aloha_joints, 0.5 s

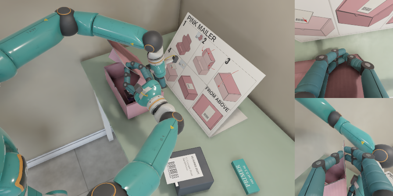R joints 111 11 -99 44 35 63 115, 487 289 250, -37 92 14, 77 22 60, 0, tips 0 -8 145, 12 7 146, -12 8 146. L joints 91 71 -69 80 -96 75 -55, 620 356 71, 18 4 -98, 8 -100 -2, 0, tips 0 4 145, 12 -4 147, -12 -4 146. Torso joints 406. Base. Camera 441 -261 763, 12 62 -77, 98 -20 -1
[1.591, 1.246, -1.210, 1.396, -1.680, 1.305, -0.954, 0.00, 0.000, 0.004, 0.145, 0.012, -0.004, 0.147, -0.012, -0.004, 0.146, 1.944, 0.191, -1.723, 0.768, 0.616, 1.096, 2.012, 0.00, 0.000, -0.008, 0.145, 0.012, 0.007, 0.146, -0.012, 0.008, 0.146, 0.406, 0.000, 0.000, 0.000]

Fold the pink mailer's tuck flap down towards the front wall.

[1.591, 1.246, -1.210, 1.396, -1.680, 1.305, -0.954, 0.00, 0.000, 0.004, 0.144, 0.012, -0.002, 0.146, -0.012, -0.001, 0.146, 1.944, 0.187, -1.725, 0.756, 0.614, 1.102, 2.017, 0.00, 0.000, 0.022, 0.124, 0.012, -0.018, 0.132, -0.012, -0.017, 0.132, 0.406, 0.000, 0.000, 0.000]
